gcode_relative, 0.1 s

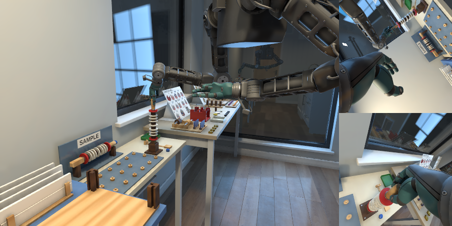R 349 -438 317, 0 -1 -100, 13 -99 1, 20, tips 15 30 124, 24 65 125, 6 64 125, -10 43 56. L 188 42 430, 97 23 -2, -23 97 -1, 45, tips 15 -17 124, 24 -77 126, 7 -77 125, -10 -40 66. Base. Camera 414 939 557, -12 -97 -22, -99 12 0

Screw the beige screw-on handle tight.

T1 G91 G1 X0.0 Y0.0 Z0.0 A0.0 B0.0 C0.0 S25.3
T1 M100 (thumb) 0.0 -2.6 0.1
T1 M100 (index) -0.1 2.3 0.0
T1 M100 (middle) 0.0 3.1 0.1
T2 G91 G1 X0.0 Y0.0 Z0.0 A0.0 B0.0 C0.0 S45.2
